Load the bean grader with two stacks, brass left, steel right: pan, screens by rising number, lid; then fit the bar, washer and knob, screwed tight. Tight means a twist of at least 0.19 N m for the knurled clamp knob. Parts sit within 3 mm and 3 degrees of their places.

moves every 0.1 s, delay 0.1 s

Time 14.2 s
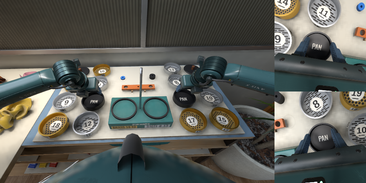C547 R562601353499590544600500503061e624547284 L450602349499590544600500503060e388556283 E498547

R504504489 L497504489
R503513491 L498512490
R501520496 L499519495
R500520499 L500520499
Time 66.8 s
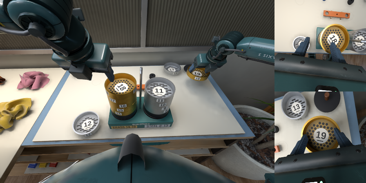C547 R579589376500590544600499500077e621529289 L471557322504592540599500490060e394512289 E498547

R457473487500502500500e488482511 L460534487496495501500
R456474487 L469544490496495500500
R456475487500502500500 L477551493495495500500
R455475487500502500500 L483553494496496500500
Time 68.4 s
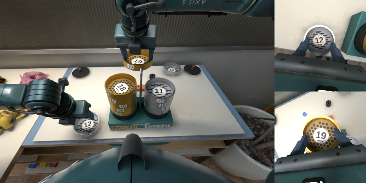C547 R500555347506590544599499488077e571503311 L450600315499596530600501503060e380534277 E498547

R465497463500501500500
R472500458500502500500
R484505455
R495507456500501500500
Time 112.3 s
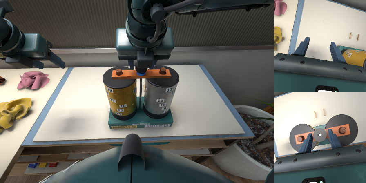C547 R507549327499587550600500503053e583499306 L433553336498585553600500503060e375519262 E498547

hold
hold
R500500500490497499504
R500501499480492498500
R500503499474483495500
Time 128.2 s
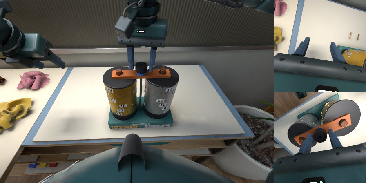C547 R507551327500600500400500496046e579508311 L433553336498585553600500503060e375519262 E498547

R499500500499441499500
R500500501500446499500
R500500501500466500500
hold
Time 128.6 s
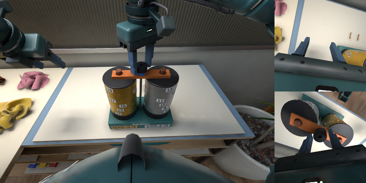C547 R507551327501600500434501425046e579512313 L433553336498585553600500503060e375519262 E498547

R500500500500498500500
hold
hold
R500501499
R500501498500500500484
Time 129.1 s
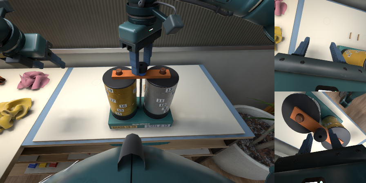C547 R507551327500600500438500421046e579512313 L433553336498585553600500503060e375519262 E498547

hold
hold
hold
R500500499500504500500
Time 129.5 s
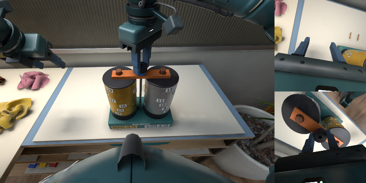C547 R507551327500600500438500421035e579512313 L433553336498585553600500503060e375519262 E498547

R500500499500524500495e501492497
R500500499500545500500
R500500499500555501500
R500500499500557501500
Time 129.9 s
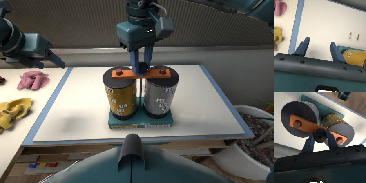C547 R507551327501600500410501456034e579509311 L433553336498585553600500503060e375519262 E498547

R500500499500557501500
R500500499501557500500e501486494
R500500499501557500500
R500500499501557501500
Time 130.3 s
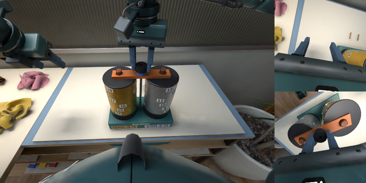C547 R507551327501600500408501540034e579504309 L433553336498585553600500503060e375519262 E498547

R500500499500557501500
R500500499500557501500e500486493
R500500499501557501500
R500500499501557500500
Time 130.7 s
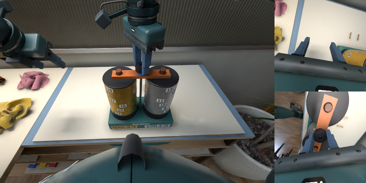C547 R507551327500600500470500595034e579498306 L433553336498585553600500503060e375519262 E498547

R500499499501557500500
R500499499501557500500e497484491
R500499499501557500500
R500499499501557500500
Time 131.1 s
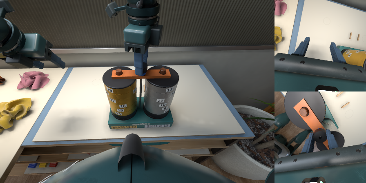C547 R507551327500600500553500585034e578493303 L433553336498585553600500503060e375519262 E498547

R500499499501557500500e495483489
R500499499501556500500
R500499499500556500500
R500499499500557500500e492483488
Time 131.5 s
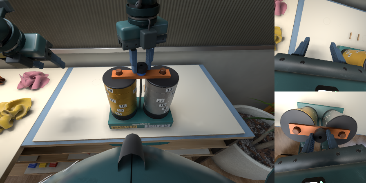C547 R507551327500600500599500516034e576486299 L433553336498585553600500503060e375519262 E498547

R500499499500557500500
R500499499501557500500
R500499499501557500500
R500499499500557500500e487483484
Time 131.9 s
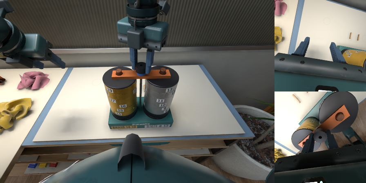C547 R507551327500600500577500436034e572479293 L433553336498585553600500503060e375519262 E498547

R500499499500557500500
R500499499501555500500
R500499499501545500500
R500499499500532500512
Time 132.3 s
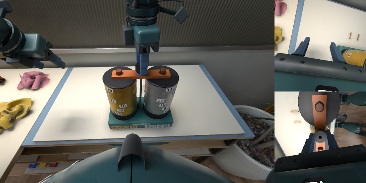C547 R507551327500600500505500400034e567473287 L433553336498585553600500503060e375519262 E498547

R500499499500517500500
hold
hold
hold
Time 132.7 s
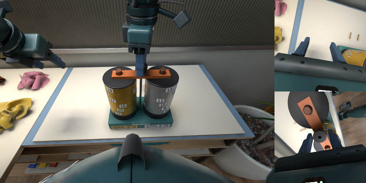C547 R507551327500600500483500401046e565472285 L433553336498585553600500503060e375519262 E498547

hold
R500501501500475499500
R500501501500450499500
R500501501499442500500
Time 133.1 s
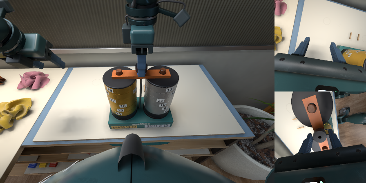C547 R507551327501600500520500402046e568474289 L433553336498585553600500503060e375519262 E498547

R500500500499442500500
R500500500500441500500e511515514
R500500500500441500500
R500500500499441500500
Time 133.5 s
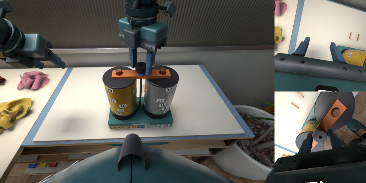C547 R507551327501600500588500453046e574481295 L433553336498585553600500503060e375519262 E498547

R500500501499441500500
R500500500499441500500e506515511
R500500500500442500500
R500500500500442500500
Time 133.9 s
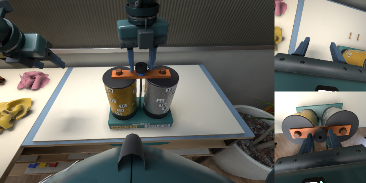C547 R507551327501600500592500539046e577488301 L433553336498585553600500503060e375519262 E498547

R500501500499441499500
R500501500499441499500e503514509
R500500500500441500500
R500500500500441500500
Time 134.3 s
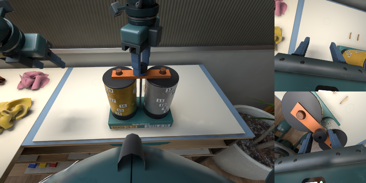C547 R507551327501600500528499596046e579495305 L433553336498585553600500503060e375519262 E498547

R500501500499441500500
R500500500499441499500e501512506
R500500500499441499500
R499500500499441500500
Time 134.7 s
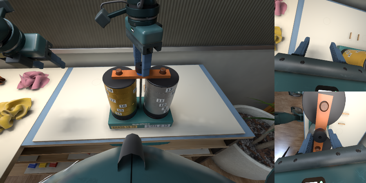C547 R507551327501600500443500582046e579501308 L433553336498585553600500503060e375519262 E498547

R500501500499442500500e501512506
R500500500500442500500
R500500499500441499500
R500501500500441499500
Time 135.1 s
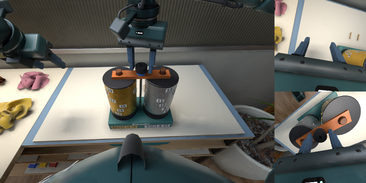C547 R507552327501600500400501508046e579507311 L433553336498585553600500503060e375519262 E498547

R500500500499441499500e499511504
R500500500499441499500
R500500500500445500500
R500500500500466500500
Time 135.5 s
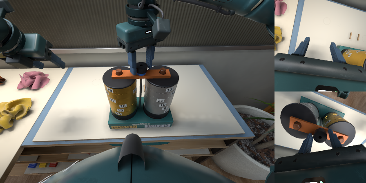C547 R507552327500600500430500429046e579512313 L433553336498585553600500503060e375519262 E498547

R500500500500488500500e500497499
hold
hold
hold
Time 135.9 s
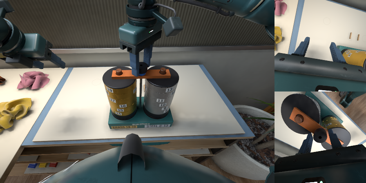C547 R507552327500600500438500422046e579512312 L433553336498585553600500503060e375519262 E498547

R500499500499500500484
hold
R500500499500500500500
R500500500
R500500500500504500500
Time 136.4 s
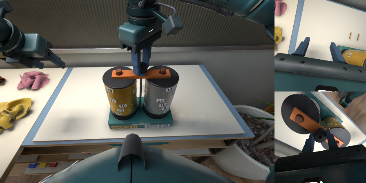C547 R507551327500600500438500422034e579512312 L433553336498585553600500503060e375519262 E498547

R500500500500524500500
R500500500500545500500
R500500500501555500500
R500500500501556500500
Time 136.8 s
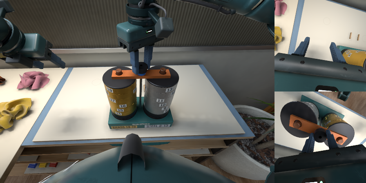C547 R507551327501600499410500457034e579509311 L433553336498585553600500503060e375519262 E498547

R500500500500556500500e501488495
R500500500500557500500
R500500500501557500500
R500500500501557500500
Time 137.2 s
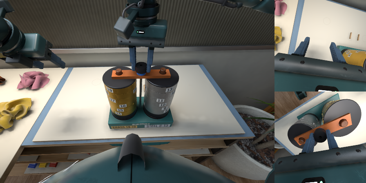C547 R507551327501600499408501540033e579504309 L433553336498585553600500503060e375519262 E498547

R500500500501557500500e500486494
R500500500501557500500
R499500500500557500500
R499500500500557501500e499486492
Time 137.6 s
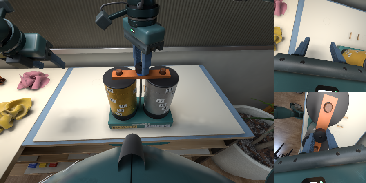C547 R507552327501600500470501595033e579499307 L433553336498585553600500503060e375519262 E498547

R500500500501557501500
R500500500501557500500
R500500500501557500500
R500500500501557500500e495484490
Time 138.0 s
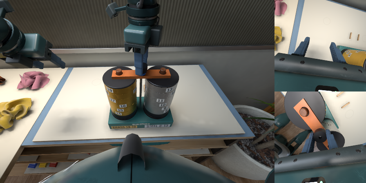C547 R507551327500600499553500585033e578493304 L433553336498585553600500503060e375519262 E498547

R500500500500556500500
R500500500500556500500
R500499500501557499500
R500499500501557499500e491481487
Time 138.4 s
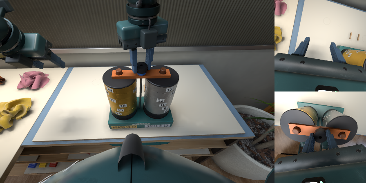C547 R507551327500600499599500516033e576487299 L433553336498585553600500503060e375519262 E498547

R500500500501557500500
R500500500501557500500
R500500500500557500500
R500500500500557499500
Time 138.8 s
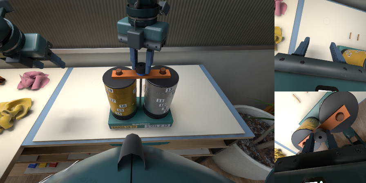C547 R507551327500600500577500436033e573480294 L433553336498585553600500503060e375519262 E498547

R500500500500557499500e485482483
R500500500501555500500
R500500500501545499500
R500499500500532499513
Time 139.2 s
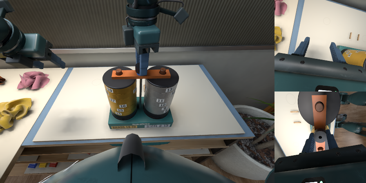C547 R507551327500600500505500400033e566473287 L433553336498585553600500503060e375519262 E498547

R500499500500517500500
hold
hold
hold
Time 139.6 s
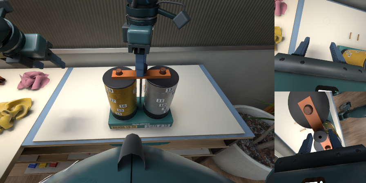C547 R507551327500600500483500401046e565472286 L433553336498585553600500503060e375519262 E498547

hold
R500501499500475500500
R500501499500450500500
R500501500500442500500
R500500500499442500500
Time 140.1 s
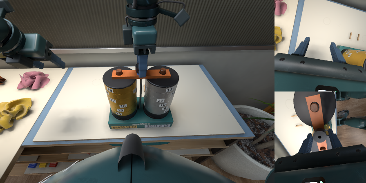C547 R507551327500600500530500405046e570476291 L433553336498585553600500503060e375519262 E498547

R500500500499441500500
R500500501500441500500
R500500500500441500500e508515512
R500500499500441500500
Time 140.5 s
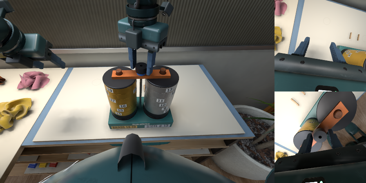C547 R507551327500600500593500463046e575484297 L433553336498585553600500503060e375519262 E498547

R500500500500441500500
R500500500499441500500
R500500500499441500500e504514510
R500500500500441500500
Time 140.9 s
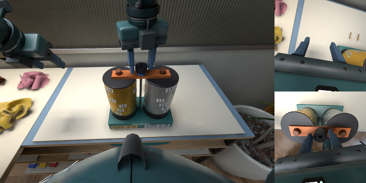C547 R507551327500600499587500549046e578491302 L433553336498585553600500503060e375519262 E498547

R500500500500441500500
R500501500500441500500
R500500500500441500500e501513507
R500500500500442499500
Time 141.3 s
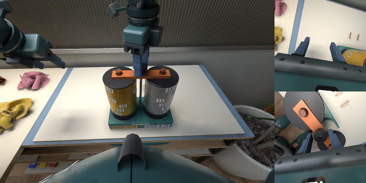C547 R507552327500600500517500599046e579498306 L433553336498585553600500503060e375519262 E498547

R499500500500442499500
R499500500499441500500
R500500500499441500500e501512506
R501500500500441499500
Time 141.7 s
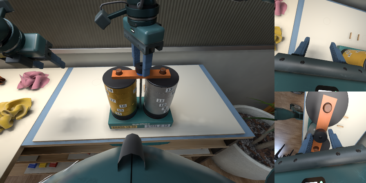C547 R507551327500600500434500575046e580503309 L433553336498585553600500503060e375519262 E498547

R500500500500441499500
R500501500499441499500
R500501500499441500500e499510504
R500500500500441500500
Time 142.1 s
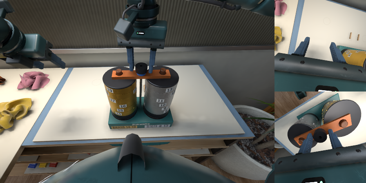C547 R507552327501600500400501497046e579509311 L433553336498585553600500503060e375519262 E498547

R500500500500441500500
R500500500500445499500
R500500500500465499500
hold
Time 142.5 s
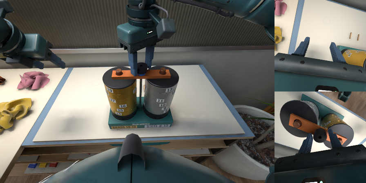C547 R507552327500600500434500425046e579513313 L433553336498585553600500503060e375519262 E498547

hold
hold
R500501501
R500501501500500501480
hold
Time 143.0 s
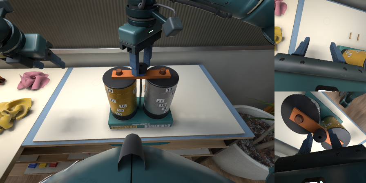C547 R507552327500600500438500422046e579513313 L433553336498585553600500503060e375519262 E498547

R501500500500500500500
hold
R500500500500504500500
R500500500500524500500e501492497
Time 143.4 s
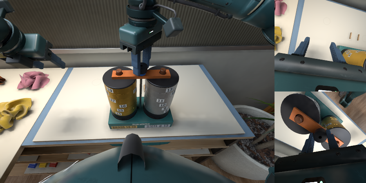C547 R507552327500600500437500422035e579513313 L433553336498585553600500503060e375519262 E498547

R500500500500545500500
R500500500500554500500
R500500500500555500500
R500500500500556501500
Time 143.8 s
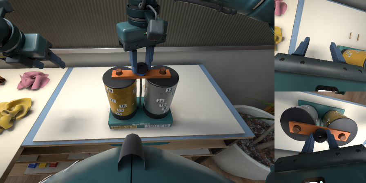C547 R507552327500600500403500476035e579509311 L433553336498585553600500503060e375519262 E498547

R500500500500557501500e501487495
R500500500500557500500
R500500500501556501500
R500499500501556501500
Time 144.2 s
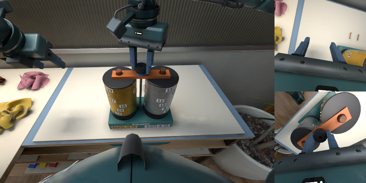C547 R507552327500600500418501558035e580504309 L433553336498585553600500503060e375519262 E498547

R500499500500557500500e499486493
R499499500500556500500
R499499500501556501500
R499499500501557501500
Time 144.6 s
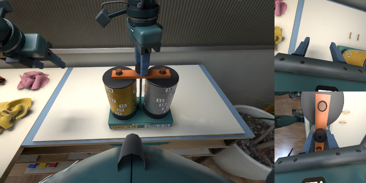C547 R507552327500600499489501599035e579498307 L433553336498585553600500503060e375519262 E498547

R499499500501557500500e498484491
R499499500501556500500
R499499500501556500500
R500499501501556500500e496484490
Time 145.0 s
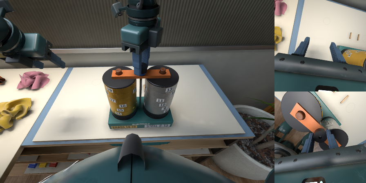C547 R507552327500600499567501574035e578492303 L433553336498585553600500503060e375519262 E498547

R500499501501555500500
R500499500501549500500
R500499500500542500500
R500499500500539500500
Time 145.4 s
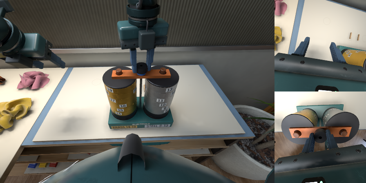C547 R507551327500600500600500508035e577487299 L433553336498585553600500503060e375519262 E498547

R500500499500539499500e493486491
R500500500500538499500
R500500499500538500500
R500500499500538500500
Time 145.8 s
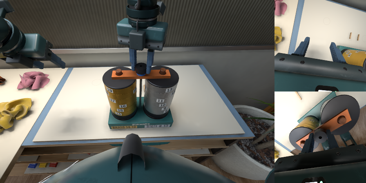C547 R507552327500600500588500453034e574482296 L433553336498585553600500503060e375519262 E498547

R500500500500538499500
R500500500500538499500
R500500500500538500500
R500500500500538500500
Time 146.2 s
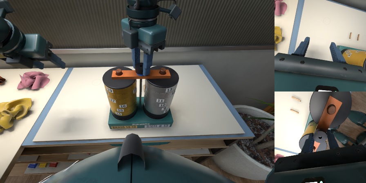C547 R507552327500600500550500414036e571478292 L433553336498585553600500503060e375519262 E498547

R500500500500538499500
R500500500500538499500e487488487
R500500500500536500512
R500499500500523500500
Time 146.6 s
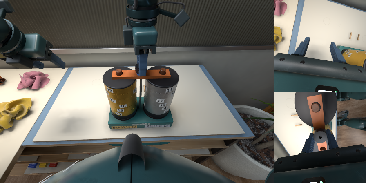C547 R507552327500600500498500400036e567473287 L433553336498585553600500503060e375519262 E498547

R500499500500509500500
R500500500
hold
hold
